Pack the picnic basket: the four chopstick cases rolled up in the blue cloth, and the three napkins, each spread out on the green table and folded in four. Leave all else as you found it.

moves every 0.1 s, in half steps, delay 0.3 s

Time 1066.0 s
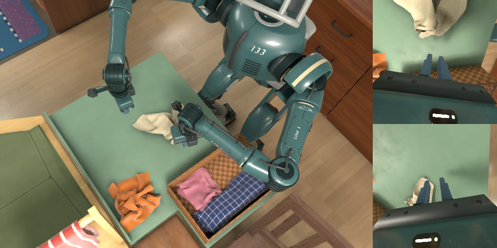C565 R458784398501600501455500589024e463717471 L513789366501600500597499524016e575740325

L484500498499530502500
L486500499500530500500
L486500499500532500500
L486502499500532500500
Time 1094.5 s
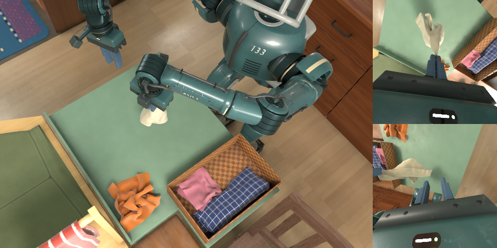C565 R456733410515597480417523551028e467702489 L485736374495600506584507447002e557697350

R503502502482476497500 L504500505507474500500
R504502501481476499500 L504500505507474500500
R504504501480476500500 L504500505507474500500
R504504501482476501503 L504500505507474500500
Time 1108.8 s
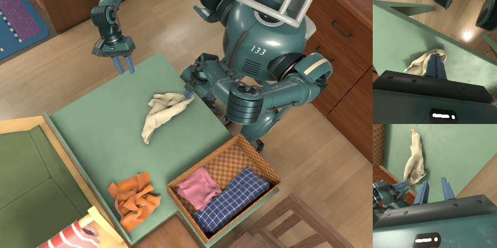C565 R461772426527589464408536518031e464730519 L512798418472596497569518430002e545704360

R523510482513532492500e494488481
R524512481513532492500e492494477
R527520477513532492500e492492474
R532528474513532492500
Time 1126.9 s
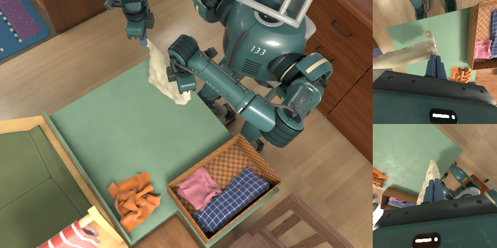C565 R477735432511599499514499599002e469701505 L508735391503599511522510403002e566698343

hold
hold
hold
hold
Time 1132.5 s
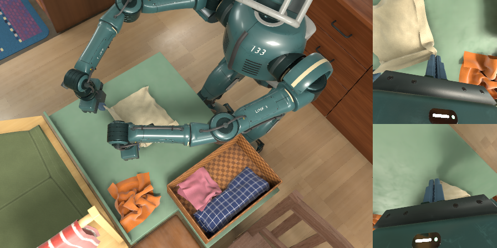C565 R437796404520598508513489599002e462731464 L469791363515597518515516402002e536742361

R499508502500498503500 L500514500496486502500
R500512503499498504500 L500520500492480504500
R502514504496500505500 L500526500491474506500
R500516503496500505500 L500528500491472506500
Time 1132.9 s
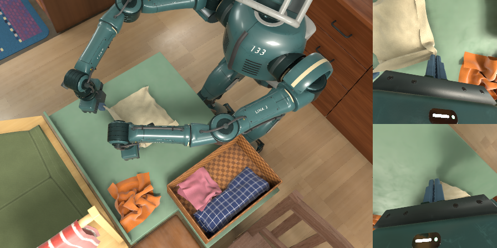C565 R436796404520598508513490599002e462731464 L469792363514598517518514403002e536743360

R499514502496500505500 L500526500492474504500
R500512503498500503500 L500524500492478504500
R500508503498500503500 L499516502495484504500
R500506500 L500510500496490502500
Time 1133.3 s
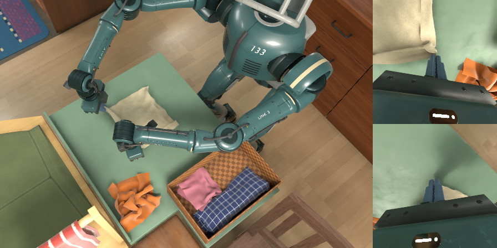C565 R437799404516599506513492599002e461731466 L469797363507599512536509407002e540747355

L501504498
L501502498500498500500
hold
L500500500
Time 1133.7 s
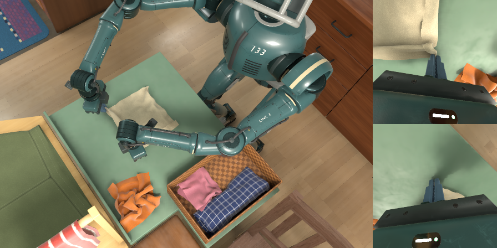C565 R437801404514599505513494599002e461731468 L469800363504599510545507411002e542749352

R499500502500500500506
hold
R499498502500500500517
R499490504499498502500
R500480507496494502520
R502466511492486504500
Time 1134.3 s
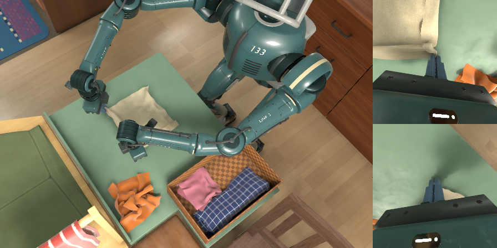C565 R436801404514599505513494599002e461731468 L469800363503599510546507411002e542749352

R511456515488478506512
R529458524485474507500
R545470533488472506494
R553478539491472506500
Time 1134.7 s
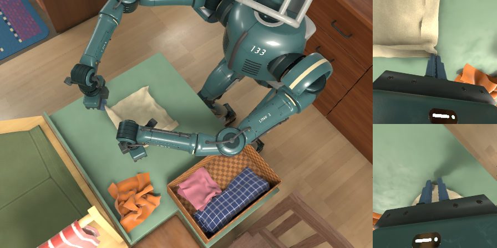C565 R437796406511599501506498600020e460729472 L469800363504599510546507411002e542749352

R556482541492474504496
R558488543493474502500
R558492540495472504500
R554500535496470502500
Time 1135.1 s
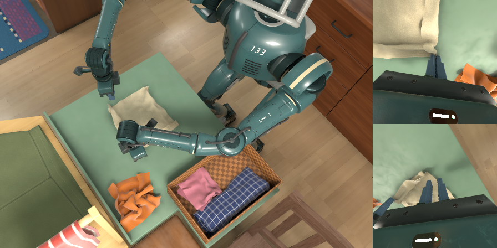C565 R447789414507600494485507599011e459724488 L469800363504599510546507411002e542749352

R550504527496470499496e506496532
R549512518496470499500e505498524
R548516513496470499495e502506514
R544522508497472500500e500510507
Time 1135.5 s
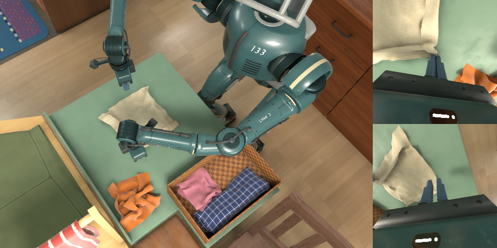C565 R459789422506599491464510593006e460723500 L469800363504599510546507411002e542749352

R538522503497478500500
R527518500497484500500
R516510499498490499500
R506506499
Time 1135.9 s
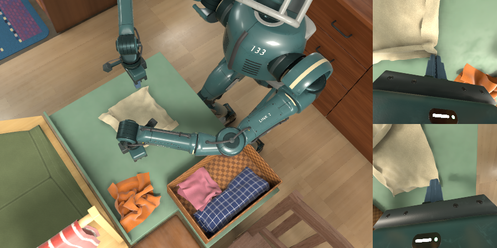C565 R468792425507599490445512583000e461723504 L469800363504599510546507411002e542749352

R503502500500498500500
hold
hold
R498502499
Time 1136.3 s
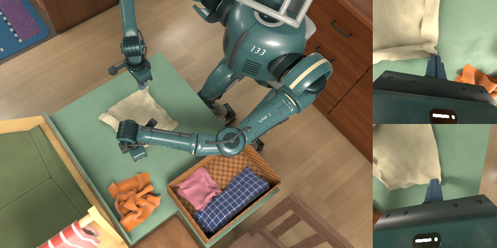C565 R471794425508599489440513579000e460725504 L469800363504599510546507411002e542749352

R501512498502500501500
R502522497505500504500
R505528496506500505500
R505528496506500505500
R504528498506500505500
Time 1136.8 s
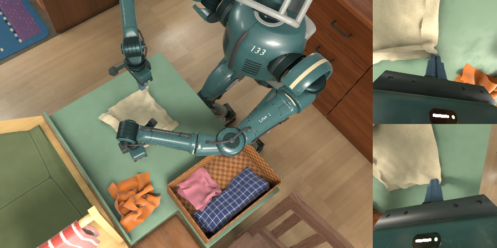C565 R471795425508599490440513579000e460725503 L469800363504599510546507411002e542749352

R502526497505500504500
R501518498503500502500
R500510500
R500508500
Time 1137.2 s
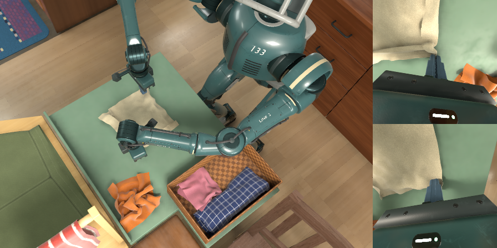C565 R472801424504600495440507579000e459726498 L469800363504599510546507411002e542749352

R500506500
hold
hold
R502506504
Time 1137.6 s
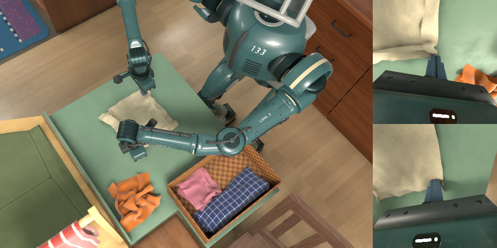C565 R472803424503600496439505579000e459726497 L469800363504599510546507411002e542749352

R504504508
R506504512
R508504513
R509504514
R508504516
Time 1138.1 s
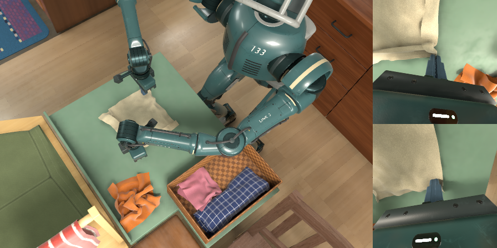C565 R473803424503600496439505579000e459726497 L469800363504599510546507411002e542749352

R508504516
R507504515
R508504513
R508504513
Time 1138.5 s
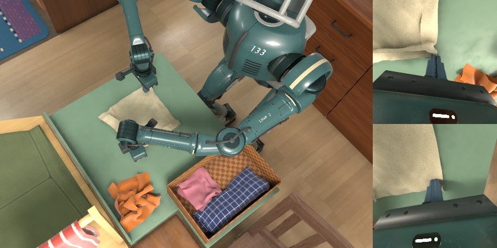C565 R474803427503600496439505579000e459727500 L469800363504599510546507411002e542749352

R507506515
R508504516
R508504516
R507504515
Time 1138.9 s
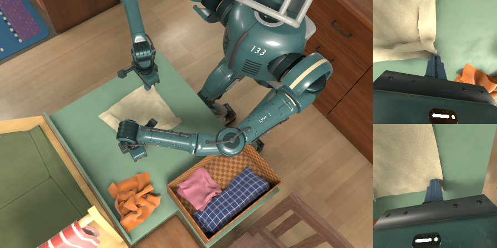C565 R476803430503600496439505579000e460727502 L469800363504599510546507411002e542749352

R508504516
R509504514
R508506513
R507504515
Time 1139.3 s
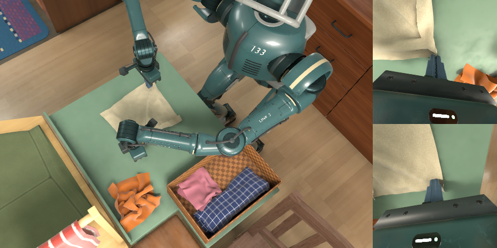C565 R477803432503600496439505579000e460727505 L469800363504599510546507411002e542749352

R508504516
R508504513
R508504513
R508504516
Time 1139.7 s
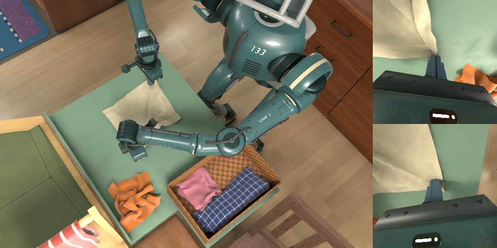C565 R479803435503600496439505579000e461727507 L469800363504599510546507411002e542749352

R506504512
hold
R502504504
hold
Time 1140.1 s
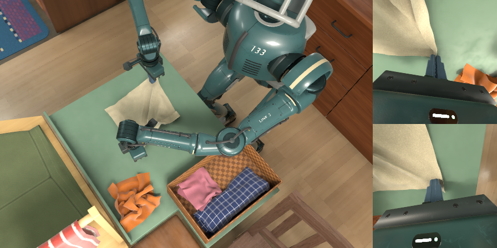C565 R480803438503600496439505579000e461728510 L469800363504599510546507411002e542749352

hold
hold
L500500500500500500510
L500500497500500500517
L499498494
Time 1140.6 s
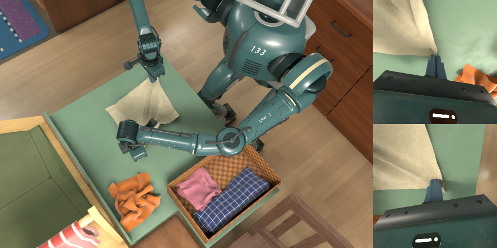C565 R480803438503600496439505579000e462728510 L469800363504599510546507411002e542749352

L500490493497498500506
L506470499495492504500
L512454507494486505496
L523460527494484505500
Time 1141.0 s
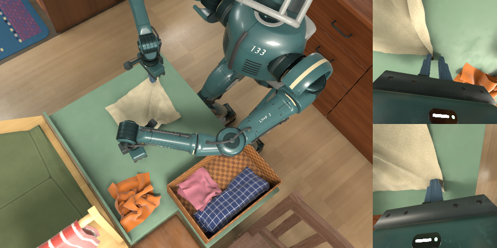C565 R480803438503600496439505579000e462728510 L469800362503599510546507411021e542749352

L532476548493486502497
L539488558493488500500
L541492560496490499496e511502488
L539496558497494498500e504498495
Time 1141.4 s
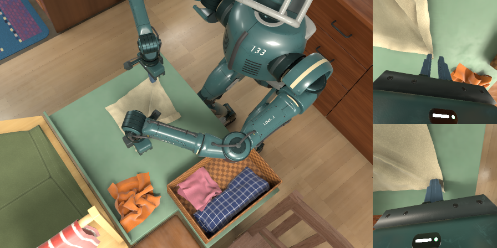C565 R480803438503600496439505579000e462728510 L473792366499600505554504416014e545747348

L539498558497496498500
L538504560497498498500
L538508560498498496497
L537514562496500495500
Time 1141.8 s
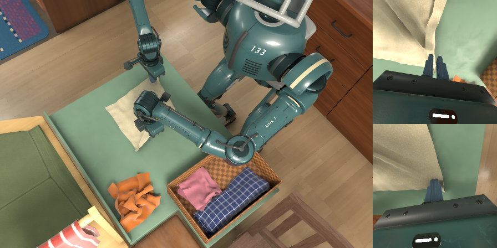C565 R480803438503600496439505579000e462728510 L481790379499600500559501420010e547748345

L535518558496500495495
L531520552
L527520545498500499500
L519516531
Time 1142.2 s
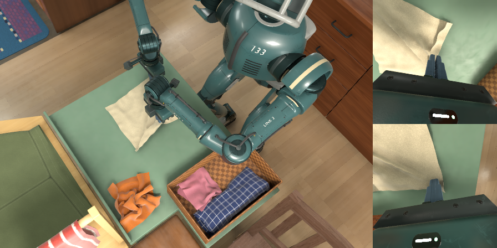C565 R480803438503600496439505579000e462728510 L489793392501600497560497420000e546750347

L510510520500502497500
L504504508
hold
hold
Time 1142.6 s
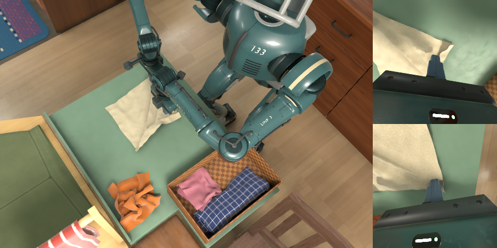C565 R480803438503600496439505579000e462728510 L494796400502600496560495420000e545753350

hold
L499504502
L499512504
L500518507
L500518510
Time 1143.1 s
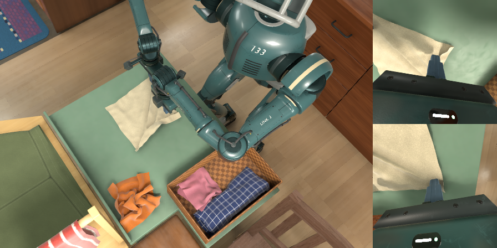C565 R480803438503600496439505579000e462728510 L494797401503600496560495420000e544753350

L500518510
L498518509
L500514507500498500500
L500508503
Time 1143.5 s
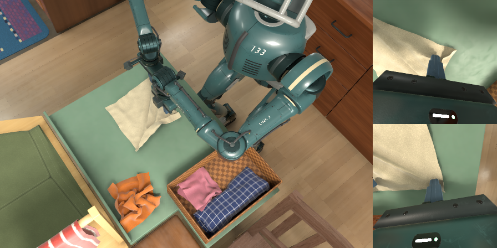C565 R480803438503600496439505579000e462728510 L494800403503600496560495420000e544755351

L500504500
L500504500
hold
hold
L501504498
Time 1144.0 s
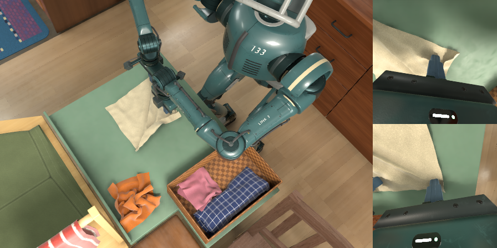C565 R480803438503600496439505579000e462728510 L494802404503600496560495420000e544756352

L505504494
L508502486
L510502483
L509502484
L510502483
L510502483
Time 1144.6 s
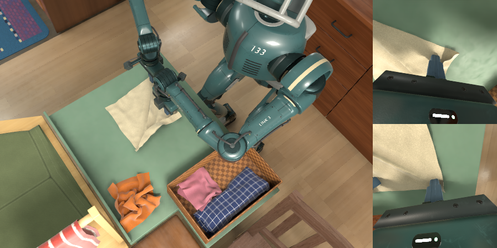C565 R480803438503600496439505579000e462728510 L495802402503600496560495420000e545756351

L510502483
L510502483
L509502482
L509502482
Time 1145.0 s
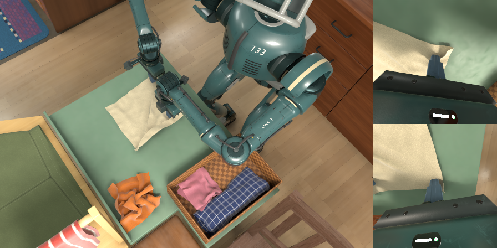C565 R480803438503600496439505579000e462728510 L497802399503600496560495420000e547757348

L509502484
L510502483
L510502483
L510502483
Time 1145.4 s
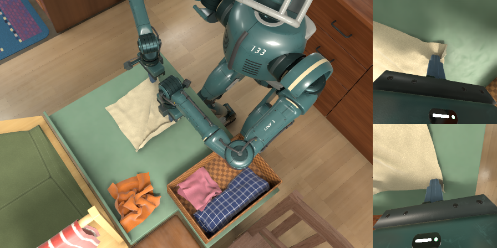C565 R480803438503600496439505579000e462728510 L499802395503600496560495420000e550757345

L510502483
L510500483
L510502483
L509502484
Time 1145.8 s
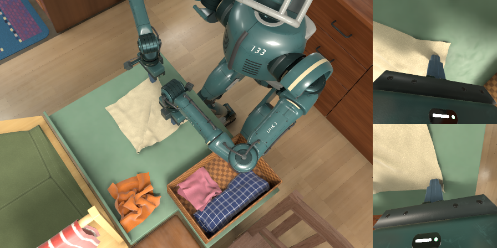C565 R480803438503600496439505579000e462728510 L501802392503600496560495420000e552757342

L509502484
L509502482
L509502482
L509502484
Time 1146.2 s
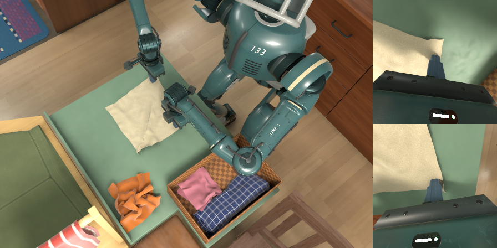C565 R480803438503600496439505579000e462728510 L504802389503600496560495420000e555757340

hold
L502502497
hold
hold
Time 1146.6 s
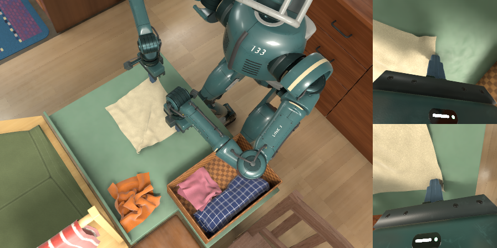C565 R480803438503600496439505579000e462728510 L505802385503600496560495420000e558757337

L498494499
L494484498
L481474496
L466468495
L448476494
